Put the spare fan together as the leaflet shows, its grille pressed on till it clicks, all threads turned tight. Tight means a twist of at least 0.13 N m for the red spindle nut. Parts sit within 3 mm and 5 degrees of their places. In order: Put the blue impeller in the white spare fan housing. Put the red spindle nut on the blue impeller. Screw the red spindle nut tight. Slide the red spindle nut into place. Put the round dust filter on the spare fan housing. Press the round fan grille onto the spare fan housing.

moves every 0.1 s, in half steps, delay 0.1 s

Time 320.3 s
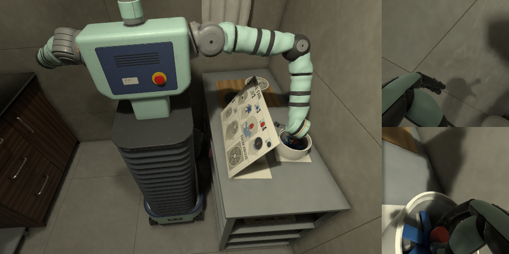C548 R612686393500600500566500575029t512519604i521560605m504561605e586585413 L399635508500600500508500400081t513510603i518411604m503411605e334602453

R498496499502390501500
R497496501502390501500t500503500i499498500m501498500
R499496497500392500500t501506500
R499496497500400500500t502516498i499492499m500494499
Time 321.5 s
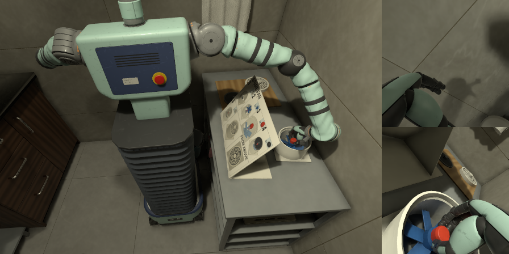C548 R612686393500600500507500600018t513526603i520556605m505557604e585590410 L399635508500600500508500400081t513510603i518411604m503411605e334602453

R498496499500606500500t504530486i497484495m500484494
R497496501500606500500t503524490i497488497m499487496
R497496501500608500500t503519494i497491498m498490497
R497496498500602500500t502512496i498495498m499494498
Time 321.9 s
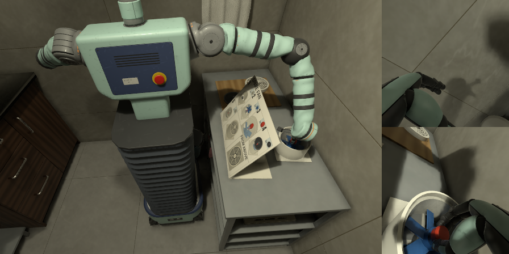C548 R612686393500600500578500562019t512525604i521556605m506557605e586582416 L399635508500600500508500400081t513510603i518411604m503411605e334602453

R497496498499572502500t501504499i500497499m501498499
R497496498499536502500t499500500i501499500m501500500
R498496499500494500500t500499500i501500500m501500500
R498496499498456499500t500499500i500501500m501501500
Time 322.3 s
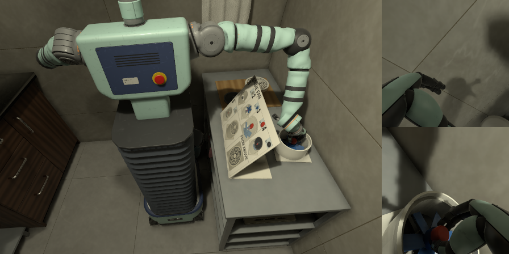C548 R612686393499600500597501523022t512523604i522557605m506559605e587579419 L399635508500600500508500400081t513510603i518411604m503411605e334602453

R501498498500424500500t500498499i500502499m501502499e498530480
R501498498500402500500t500493500i500505500m500506500
R498496499500392500500t500492500i499506500
R499496497502390501500t501494501i499504501
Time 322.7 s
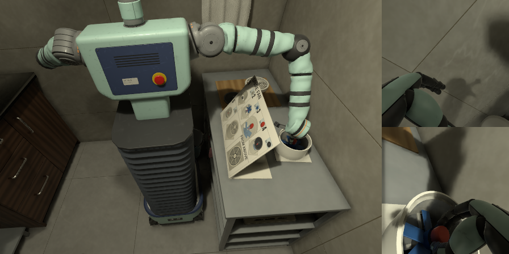C548 R612686393500600499558501582032t512518604i522561605m507564605e586585414 L399635508500600500508500400081t513510603i518411604m503411605e334602453

R499496497502390501500m499500500
R499496497500392500500t501502500i499498500m499497500e489540480
R498496499500392500500t500505500m499498500
R497496501500400500500t501516497i499493498m499494498
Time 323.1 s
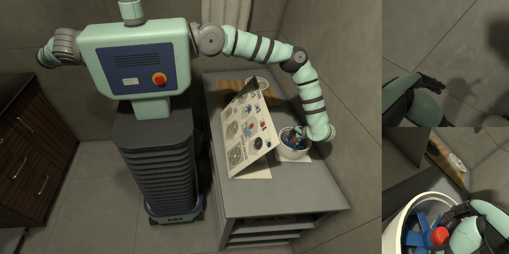C548 R612686392500600499488501599034t513516604i521562605m506563605e584594408 L399635508500600500508500400081t513510603i518411604m503411605e334602453

R498496499500440500500t500503500i499498500m500499500
R498496499500480500500t500498500i500501500m500499500
Rt499495501
Rt499496501
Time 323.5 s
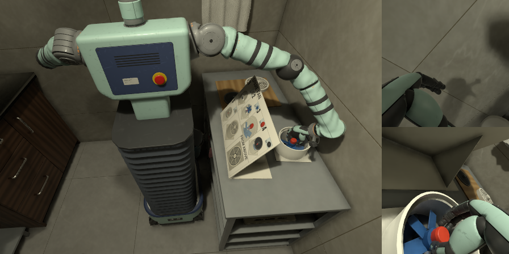C548 R612686392500600500452500588029t513519604i520561605m505561605e583596407 L399635508500600500508500400081t513510603i518411604m503411605e334602453

Rt500501500i500498500m500498500
R500498500500504500500t500505500i500496500m500496500
R502498501500508500500
R501498503500514500500t500501500i500498500m500498500
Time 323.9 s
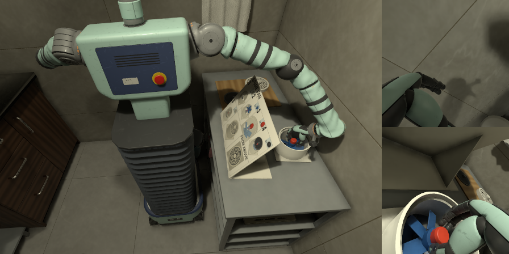C548 R613686393500600499454500589025t513521605i520558605m505558605e582596407 L399635508500600500508500400081t513510603i518411604m503411605e334602453

R499496502500524500500t501510497i499497499m500497499
R497496501500558500500t502524491i499490497m500491496
R496496500500592500500t504535484i498484495m499485494e512470516
R496496500501606498500i498484495m499486494
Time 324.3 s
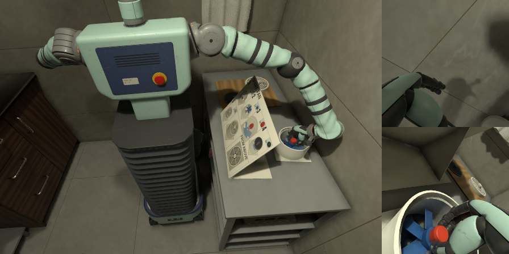C548 R613686393500600500496500600019t512524604i520556604m505556604e584592409 L399635508500600500508500400081t513510603i518411604m503411605e334602453

R497496501501608498500m499484493
R497496501500608500500t504529487m500485494
R498496499500608500500t504525490i498487496m500487495
R497496498500608500500t503521493i499490497m500490497e506470538
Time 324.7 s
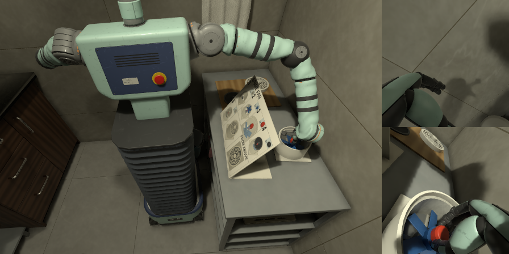C548 R613686393500600500572500570019t513525604i520556605m506556604e586584414 L399635508500600500508500400081t513510603i518411604m503411605e334602453

R497496498500602500500t502514496i499493498m499494498
R497496498499572502500t500505499i499497499m500498499
R497496498499536502500t499500500i499500500m500500499
R498496499500494500500t500499500i500501500m500501500
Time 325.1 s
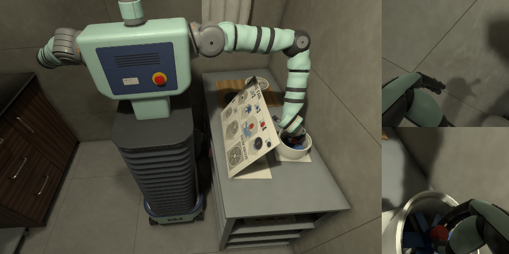C548 R612686393499600500597500524021t513524604i520557605m505557605e587579420 L399635509500600500508500400081t513510603i518411604m503411605e334602454

R498496499500456500500t500499500i500501500m500501500
R499496497500424500500t500498500i500502500m500502500
R501496498500402500500t500493500i500505500m500506500
R498498499500392500500t500493500i500506500
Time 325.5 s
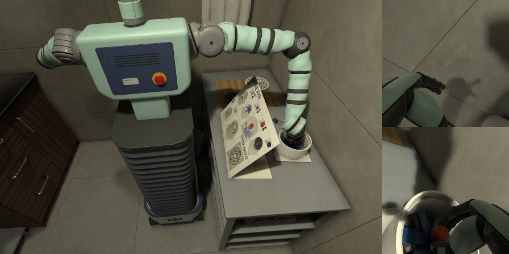C548 R612686393500600499580501560025t513522604i520560605m505559605e586583415 L399635508500600500508500400081t513510603i518411604m503411605e334602453

R498498499502390501500i500504500m500503500
R498496499502390501500t500498500i500501500
R498496499500390500500t500502500i500497500m500498500e489542480
R498496499500392500500t500506499i500498500m500499500
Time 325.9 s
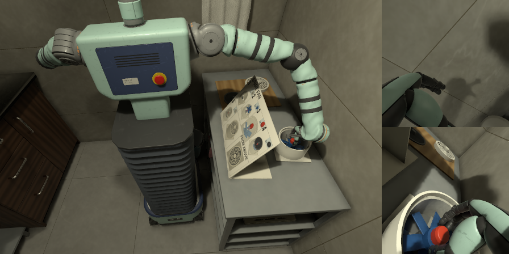C548 R612686393500600499498501600035t513516604i520563605m505563605e584592409 L399635508500600500508500400081t513510603i518411604m503411605e334602453

R498496499500402500500t501517497i499494499m500494499
R498496499500442500500t500504500i500496500m500497500
R498496499500486500500t500498501i500496500m500496501
R497496501500512500500t500494501i500497501m500502501
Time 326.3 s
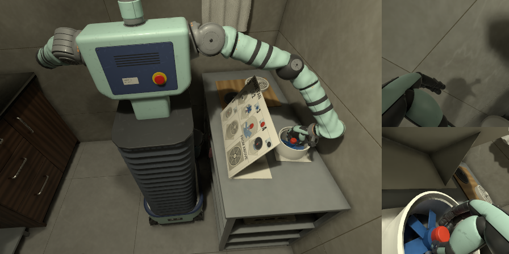C548 R613686392500600500454500589025t513522604i520559605m505560605e582596407 L399635508500600500508500400081t513510603i518411604m503411605e334602453

R497496501500526500500t500504499i500498500m500498500
R498496499500558500500t502521494i499491498m500491497
R498498499500592500500t504535485i498484494m499483493e511472518
R498496499500606500500t505537480i497481492m499481491
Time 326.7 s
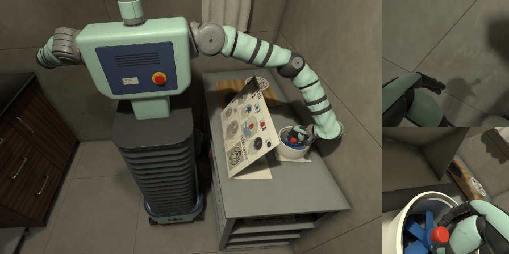C548 R612686393500600500486500599020t513525604i520556605m505558605e584592409 L399635508500600500508500400081t513510603i518411604m503411605e334602453

R498496499501608498500t504533483i497483493m499483492
R498496499500608500500t504530485i498483494m500483493
R498494499500608500500t503527488i499485495m500485494
R497494498500608500500t502523491i499488497m501488496
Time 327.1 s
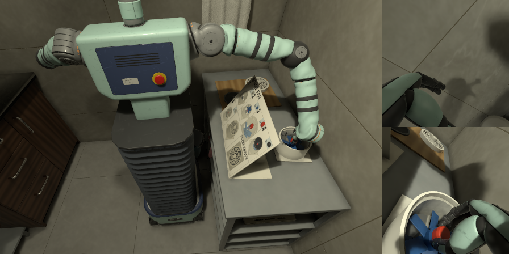C548 R612686393500600500564500577018t513526603i520556605m504557604e586584414 L399635508500600500508500400081t513510603i518411604m503411605e334602453

R497496498500600500500t501516495i499492498m500492498
R496496500498572499500t500505498i499497499m500497499
R496496500498536499500t501500500i500500499m499500500
R498496499500494500500t501499500i500501500m500500499e500502504
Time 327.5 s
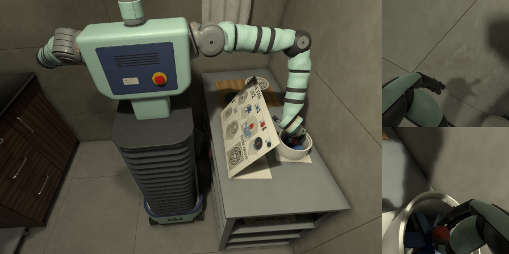C548 R612686393500600500597500523020t513525604i520557605m505559605e587579419 L399635508500600500508500400081t513510603i518411604m503411605e334602453

R499496497500456500500t501499500i500501500m500501500e499516495
R501496498500424500500t500498500i500502500m500502500
R500496500500402500500t499493500i500505500m500506500
R500496500500392500500t498491500
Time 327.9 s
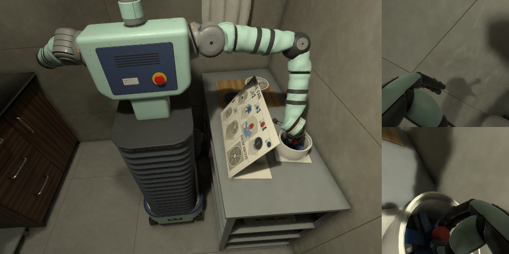C548 R612686393500600500574500567027t514521604i520560605m504561605e586584415 L399635508500600500508500400081t513510603i518411604m503411605e334602453

R501496498500390500500t498492500i500503500m501503500
R499498497502390501500t499496500m501499500
R499496497502390501500t500502500i500498500
R498496499500392500500t500505500i500499500m500499500e488540481
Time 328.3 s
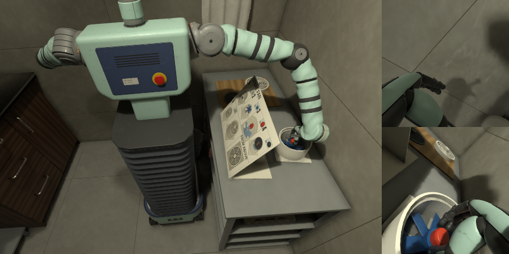C548 R612686393500600500509500600036t512515604i520563605m505564605e584591408 L399635508500600500508500400081t513510603i518411604m503411605e334602453

R498496499500400500500t501518497i499492499m500494499
R498496499500440500500t500502500i500499500m500499500
R498496499500480500500t501514497i499493499m500493498
Rt499494501i500503501m500501501
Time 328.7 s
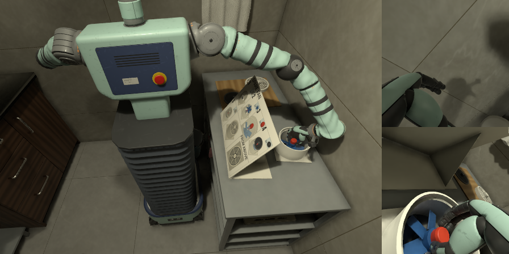C548 R612686392500600500452500588024t513523604i520559605m505561604e582596407 L400635508500600500508500400081t513510603i518411604m503411605e334602453

Rt499493501
Rt500502500i500499500m500499500
R501498503500504500500t502521494i499489498m500490497
R501500503500508500500t504536485i498482494m499483493
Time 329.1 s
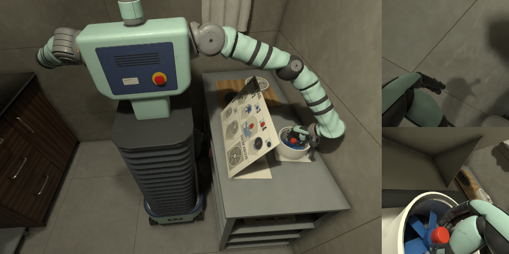C548 R613686393500600500453500588022t513523604i519557605m505558604e582597407 L399635508500600500508500400081t513510603i518411604m503411605e334602453

R499498502500514500500t500499500i501501500m500501500
R499496502500526500500t500514496i500493499m500495499
R499496502500558500500t502528488i499486496m500488496e507482516
R499498502500590500500t503528489i498486496
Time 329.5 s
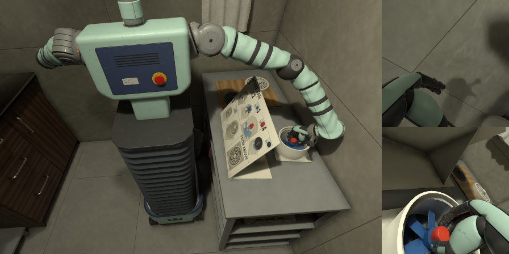C548 R613686393500600500469500595020t513524604i520556605m505558604e583594408 L399635508500600500508500400081t513510603i518411604m503411605e334602453

R497496501498606499500t503525490i498488496
R497496498500608500500t503524491
R497498498500608500500t503523491m500488496
R498496496498608499500t503520493i498490497m500490497
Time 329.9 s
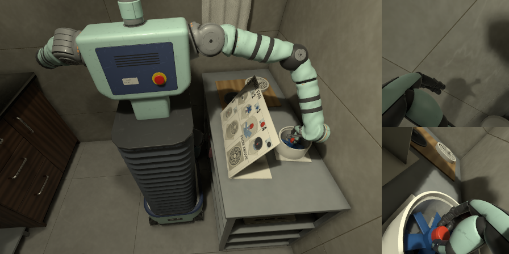C548 R612686393500600500547500588019t512525604i520556605m505558604e586586413 L399635508500600500508500400081t513510603i518411604m503411605e334602453

R498496496500606500500t502515495i498492498m500492498
R498496496500600500500t502510497i499495498m500494498
R497496498500572500500t500504499i500498499m500498499
R497498498498536499500t499500500i501500500m500500499
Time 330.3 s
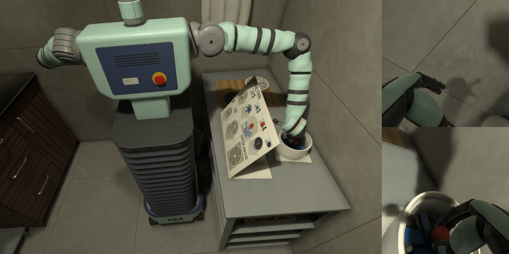C548 R612686393500600501595500531020t513525604i520557605m505558605e587579418 L399635508500600500508500400081t513510603i518411604m503411605e334602453

R498496499498494499500t500499500i500501500m500501500
R500496500500456500500t500498500i500501500m500501500e499516495
R501498498500424500500t500498500i499502500m500502500
R501496498500402500500t500493500i500505500m500505500
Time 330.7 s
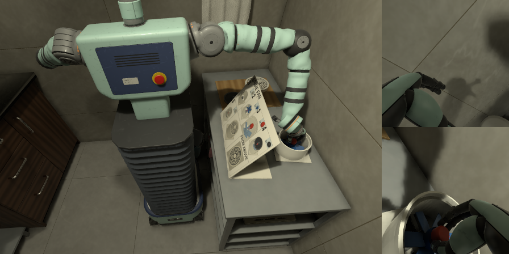C548 R612686393500600500586500552025t513522604i521558605m505560605e587582417 L399635508500600500508500400081t513510603i518411604m503411605e334602453

R501496498500392500500t500492500m500505500
R500498500502390501500t500494500i500503500m500503500
R498498499502390501500m500500501
R499496497500392500500t500502500i499498500m500498500
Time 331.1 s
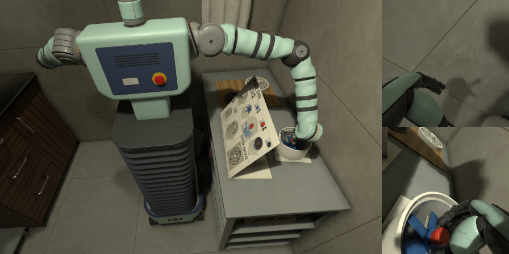C548 R612686393500600500529500596036t513515604i521563605m505565605e585589410 L399635508500600500508500400081t513510603i518411604m503411605e334602453

R499496497500392500500t500505500m500499500e486544485
R498496499500400500500t501516497i499493499m500494498
R499496502500444500500t500504500i500496500m500495500
R500496500500488500500t500498500i500496500
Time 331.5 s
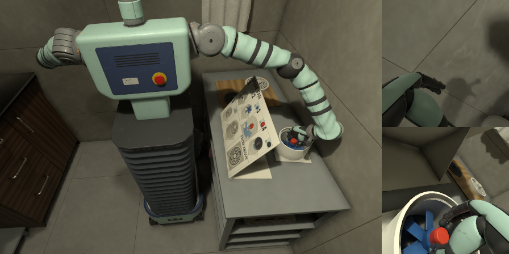C548 R613686392500600500456500590026t513521604i520558605m505561604e582597407 L399635508500600500508500400081t513510603i518411604m503411605e334602453

R497496501500510500500i500502501m500497501
R497496501500526500500t500505499i500498499m500498499
R498496499500560500500t502523493i499490497m500491496
R499496497500592500500t504537484i498482494m499484493
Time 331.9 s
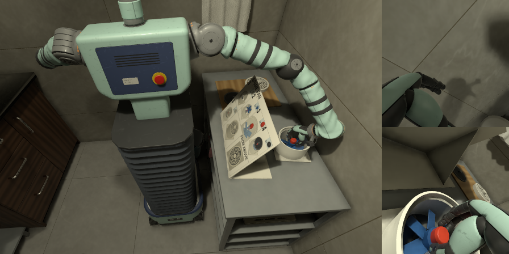C548 R613686393500600500468500595024t513521604i520557605m505557605e583594408 L399635508500600500508500400081t513510603i518411604m503411605e334602453

R497496498500606500500t505537481i498481493m499482492
R496496500500608500500t505536481i497481493m499481492e511464525
R497496498500608500500t504534483
R497494498498606499500t504529487i497484495m500484494
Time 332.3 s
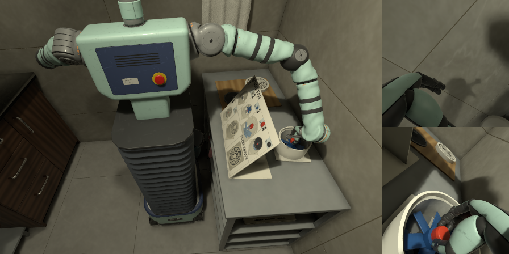C548 R612686393500600500556500583018t513526603i519556604m504557604e586586412 L399635508500600500508500400081t513510603i518411604m503411605e334602453

R497496498498606499500t503524490i499487496m501488495
R497496498500602500500t502516494i500491498m501492497
R497496498500572500500t500506498i499497499m500497499
R496496500500536500500t499500500i499500500m499500500
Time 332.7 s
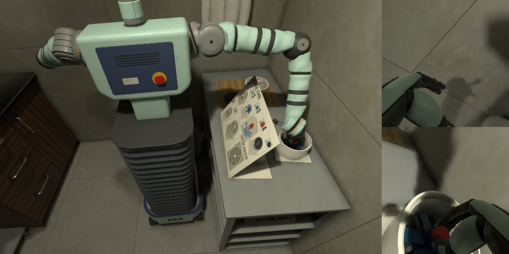C548 R612686393500600500595500530019t513525604i520556605m505557605e587579418 L399635508500600500508500400081t513510603i518411604m503411605e334602453

R498496499500494500500t500499500i499501500m499500500e500502504
R498496499499456502500t500499500i499501500m499501500e499514495
R500496500500422500500t500498500i499502500m499502500
R501496498501400498500t500493500i500505500m500505500
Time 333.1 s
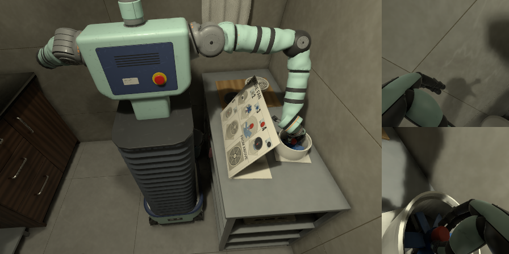C548 R612686393499600500590501544023t513523604i519558605m504559605e587582416 L399635508500600500508500400081t513510603i518411604m503411605e334602453

R501498498500394500500t499492500i501506500m501505500
R501498498500392500500i501503500m501503500
R499496497500390500500t500497500m501500500
R498496499500390500500t500502500i501498500m501498500e489540480
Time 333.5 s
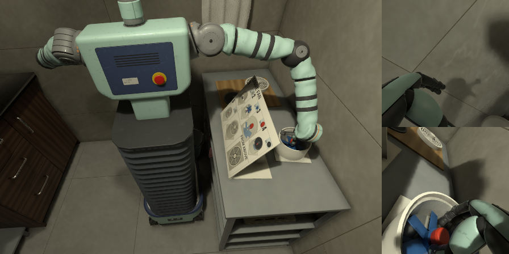C548 R612686393500600499519501598036t512515604i520563605m505564605e585589410 L399635508500600500508500400081t513510603i518411604m503411605e334602453

R500496500502392501500t501506500i500498500
R499496502502400501500t501518497i499493499m500493498
R498496499500440500500t500503500i500498500m500498500
Rt499498500i500501500m500500501
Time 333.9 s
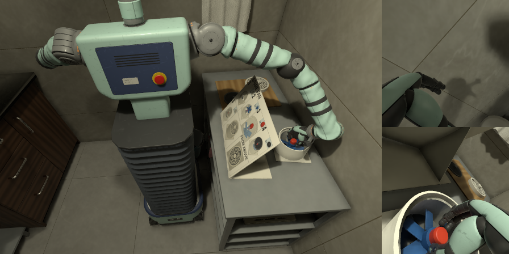C548 R612686392500600500455500589025t513522604i519559605m505559604e582597406 L399635508500600500508500400081t513510603i518411604m503411605e334602453

R496496500498498499500t499494501
hold
hold
R499498502500504500500t500503500i500498500m500497500
